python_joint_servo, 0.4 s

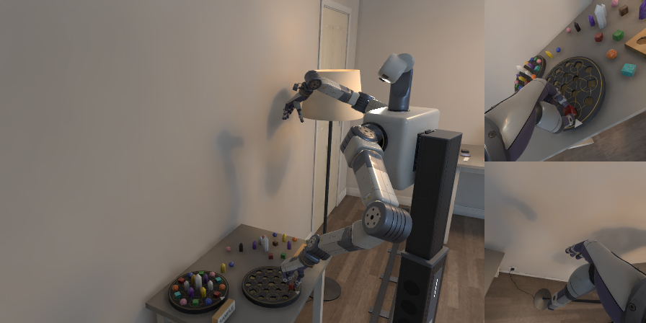R joints 98 23 -70 91 -117 97 -119, 605 -54 572, 0 0 -100, 100 0 0, 96, tips 15 -12 123, 21 106 124, 4 106 125, -13 107 122, -28 104 102. L joints -63 39 7 116 -14 -28 67, 192 412 51, 0 0 -100, -95 -31 0, 7, tips 16 -32 124, 16 -62 125, 6 -45 63, -10 -43 56, -22 -42 51. Torso joints 848. Camera -528 1269 886, 72 -62 -30, -66 -75 -2
right.servo_j([1.713, 0.401, -1.223, 1.585, -2.034, 1.699, -2.069])
right.gripper.move(0.096)
right.move_thumb(0.015, -0.012, 0.123)
right.move_index(0.021, 0.106, 0.124)
right.move_middle(0.004, 0.106, 0.125)
right.move_ring(-0.013, 0.107, 0.122)
right.move_little(-0.028, 0.104, 0.102)
left.servo_j([-1.093, 0.683, 0.130, 2.033, -0.239, -0.487, 1.165])
left.gripper.move(0.007)
left.move_thumb(0.016, -0.032, 0.124)
left.move_index(0.016, -0.062, 0.125)
left.move_middle(0.006, -0.045, 0.063)
left.move_ring(-0.010, -0.043, 0.056)
left.move_little(-0.022, -0.042, 0.051)
torso.move(0.848)

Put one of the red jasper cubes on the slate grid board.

left.servo_j([-1.054, 0.651, 0.112, 1.987, -0.248, -0.468, 1.168])
left.gripper.move(0.000)
left.move_thumb(0.017, -0.043, 0.121)
left.move_index(0.018, -0.050, 0.121)
left.move_middle(0.006, -0.044, 0.063)
left.move_ring(-0.011, -0.042, 0.056)
left.move_little(-0.021, -0.041, 0.051)
